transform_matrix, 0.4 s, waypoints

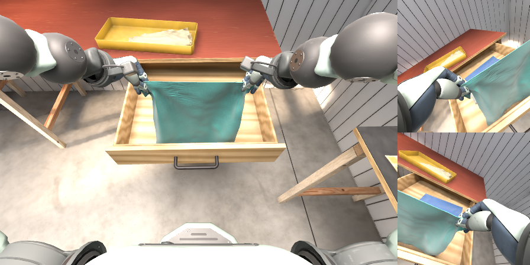R 467 -115 1029, 8 36 -93, 98 -20 1, 0, tips 15 38 105, 19 44 106, 4 34 103, -10 39 102. L 460 128 1030, 1 -37 -93, -100 0 -1, 0, tips 12 -40 104, 19 -43 106, 3 -40 106, -11 -38 102. Base. Head 0 58. Camera 123 0 1370, 53 0 -85, 0 -100 0
right matrix: 0.183 0.980 0.082 0.467 0.909 -0.200 0.365 -0.115 0.374 0.008 -0.927 1.029; gripper: 0.000; thumb: 0.015 0.038 0.105; index: 0.019 0.044 0.106; middle: 0.004 0.034 0.103; ring: -0.010 0.039 0.102
left matrix: -0.001 -1.000 0.005 0.460 -0.930 -0.001 -0.369 0.128 0.369 -0.005 -0.930 1.030; gripper: 0.000; thumb: 0.012 -0.040 0.104; index: 0.019 -0.043 0.106; middle: 0.003 -0.040 0.106; ring: -0.011 -0.038 0.102
base: 0.000 0.000 0.000
head: -0.001 1.011

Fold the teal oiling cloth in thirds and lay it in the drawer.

right matrix: 0.185 0.979 0.079 0.488 0.905 -0.201 0.374 -0.115 0.382 0.002 -0.924 1.022; thumb: 0.019 0.078 0.077; index: 0.014 0.016 0.090; middle: 0.005 0.026 0.098
left matrix: 0.001 -1.000 0.007 0.481 -0.929 -0.004 -0.369 0.128 0.369 -0.006 -0.929 1.023; thumb: 0.019 -0.077 0.078; index: 0.015 -0.017 0.091; middle: 0.004 -0.027 0.097
